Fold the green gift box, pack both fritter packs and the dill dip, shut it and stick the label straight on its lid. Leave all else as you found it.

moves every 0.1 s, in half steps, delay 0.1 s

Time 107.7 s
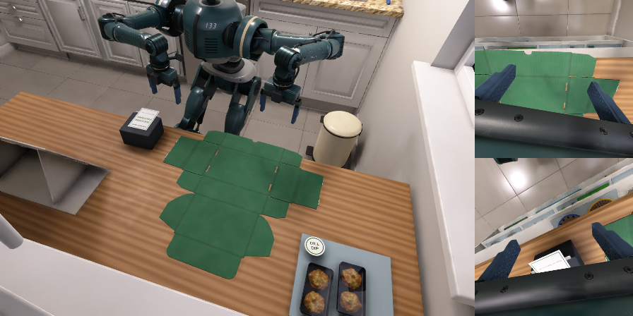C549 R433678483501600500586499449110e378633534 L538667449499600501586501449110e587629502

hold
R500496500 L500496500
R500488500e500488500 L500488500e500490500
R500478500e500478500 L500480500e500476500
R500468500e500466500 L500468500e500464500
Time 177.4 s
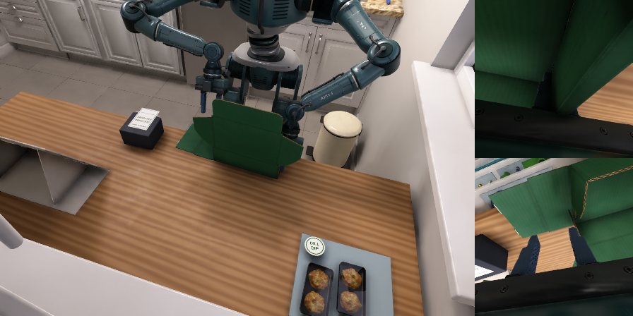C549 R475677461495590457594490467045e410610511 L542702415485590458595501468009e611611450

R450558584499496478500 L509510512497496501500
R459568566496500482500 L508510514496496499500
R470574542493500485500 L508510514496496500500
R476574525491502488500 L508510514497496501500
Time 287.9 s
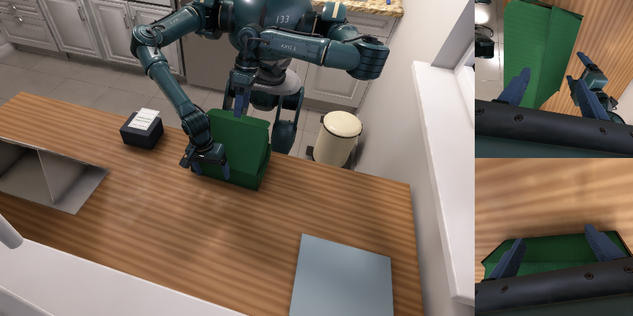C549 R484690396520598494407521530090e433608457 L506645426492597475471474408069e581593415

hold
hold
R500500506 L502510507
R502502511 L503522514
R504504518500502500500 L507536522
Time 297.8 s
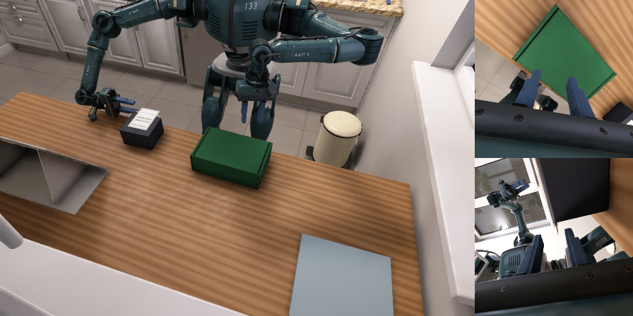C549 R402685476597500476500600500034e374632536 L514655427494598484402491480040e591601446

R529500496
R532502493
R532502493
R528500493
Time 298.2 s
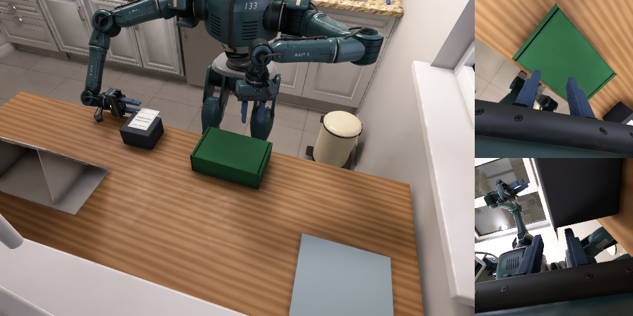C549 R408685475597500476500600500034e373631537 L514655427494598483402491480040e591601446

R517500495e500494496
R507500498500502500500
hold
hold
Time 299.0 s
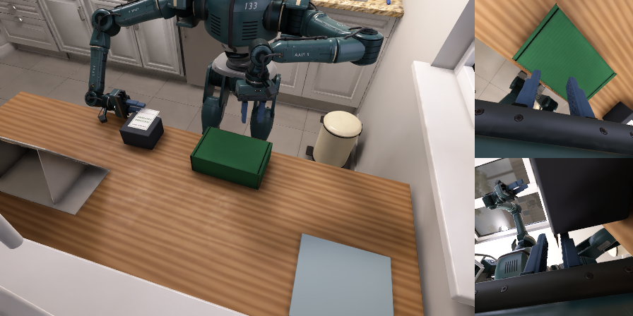C549 R412685474597500475500600500016e373630537 L514655427494598484402491480040e591601446

hold
hold
hold
hold
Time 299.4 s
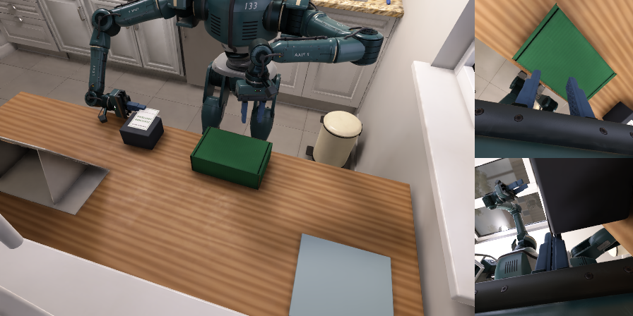C549 R412685474597500475500600500000e373630537 L514655427494598483402491480040e591601446

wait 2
R500496500503500499500
R498488499507500498500
R497480501511500498500
R495476502514500497500
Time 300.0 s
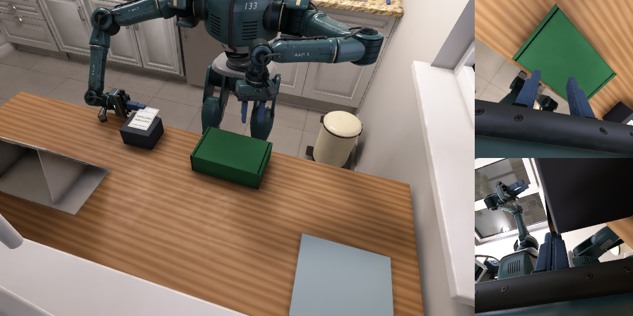C549 R412684474597500475501600503000e373629537 L514655427494598484402491480040e591601446

R490468503517500495500
R489460502519500494500
R482444504519500494500
R472428507522500493500
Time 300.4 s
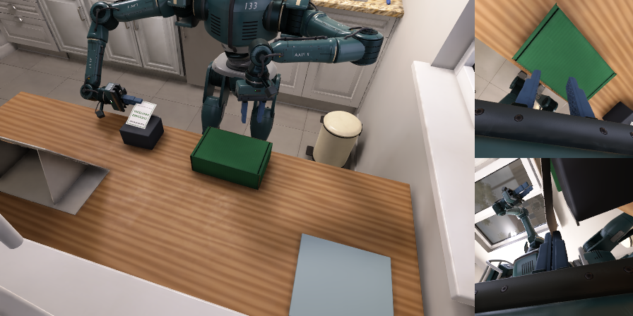C549 R409676474597500475504599516000e372626540 L514655427494598484402491480040e591601446

R468420507524500494500
R470420506525500494500
R485426499524500494500
R506438489519500494500
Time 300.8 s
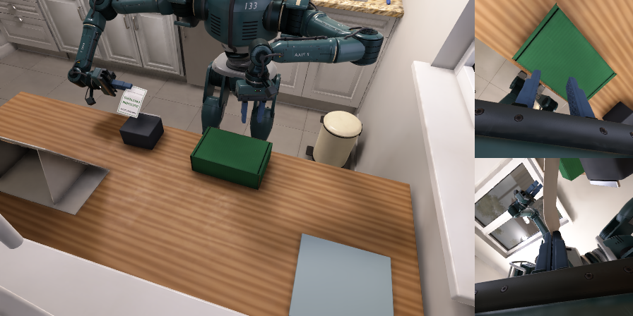C549 R403659476597500474508594533000e370619549 L514655427494598484402491480040e591601446

R539458474514500497500
R568474459510502497500
R594488447e498496470
R606496443503502497500e499498455
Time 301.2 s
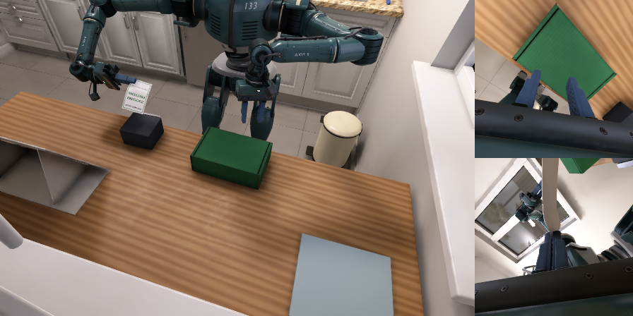C549 R413651469597500474511590542000e370617551 L514655427494598483402491480040e591601446

R611498441503504499500
R612500439504504500500
R612500439
R612502439503504499500
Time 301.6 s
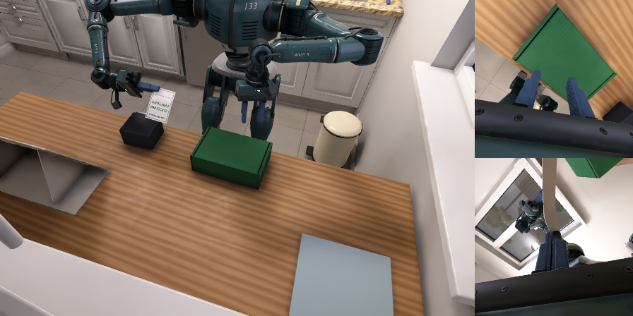C549 R437651456596500473513589544000e371617540 L514655427494598483402491480040e591601446

R612500439503504499500e519512420
R609500440504504500500e524508417
R609502440504504501500
R609506440504504500500
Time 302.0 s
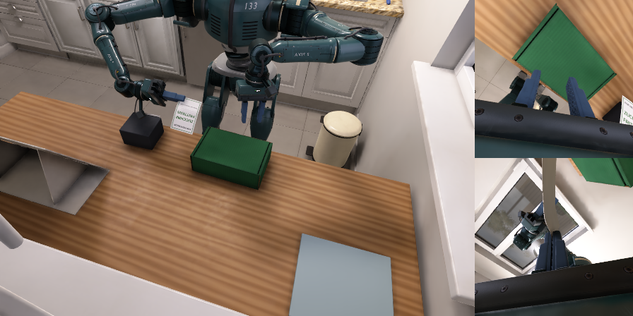C549 R461650443596500471515588546000e375620523 L514655427494598483402491480040e591601446

R602510444505504498500
R598516449507504498500
R589524454509502499500
R584528458510502497500
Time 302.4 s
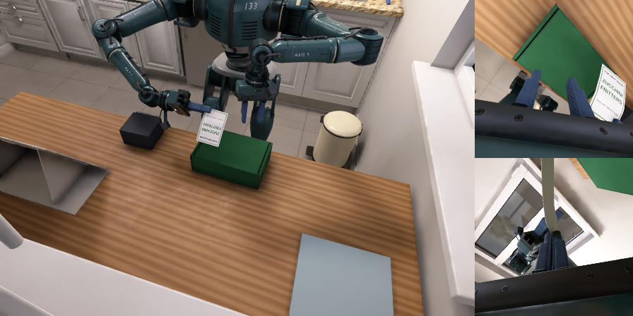C549 R483653432595500469516585550000e384626505 L514655427494598483402491480040e591601446

R565526468510502497500
R544522478510502497500
R521514489e519506483
hold
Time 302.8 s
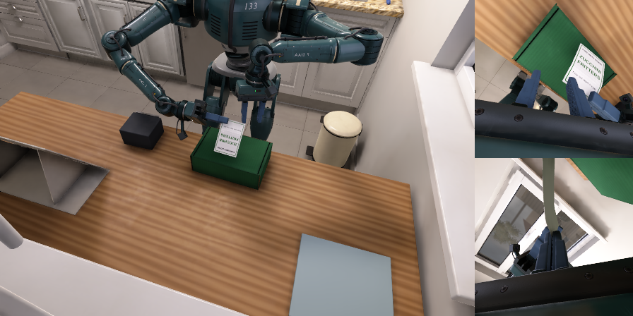C549 R495657426595500469519581556000e394632495 L514655427494598483402491480040e591601446

hold
hold
R499508497503500499500 L491508484499512497500
R498516493505500498500 L478518466495526496500
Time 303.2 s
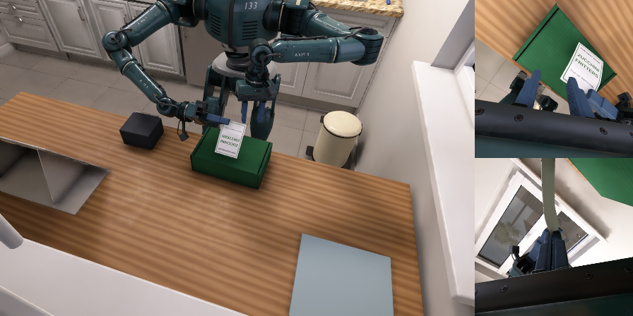C549 R496658426595500468519581556000e395632495 L514655426494598483402491481040e591601446

R496524492510500497500 L464528446494540493500
R498530495514500497500 L458534434493550491500
R501532503522500493500 L457536431491552490500
R504530512529500491500 L459536438490548492500
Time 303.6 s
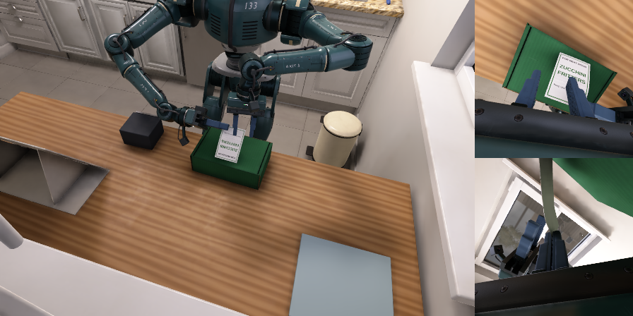C549 R495663425595500468521575563000e396634494 L506661414494598481401496512040e584603443

R506528519531500490500 L466536466493532495500
R506526524531500490500 L473542492497516497500
R506520519524500492500 L475550510
R504514512517500495500 L472560517e477524494
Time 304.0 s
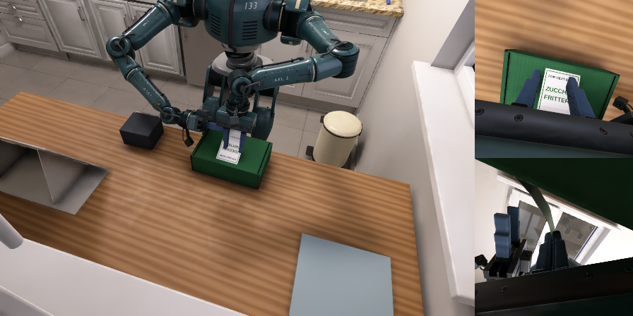C549 R496669429595500469526558577000e397636494 L499670408494598479405501532040e575608440

R502508505 L476558514499500502500e479522494
R502502501503500499500 L486550510e488516498
L493536506e490514498
L497520501e498508499
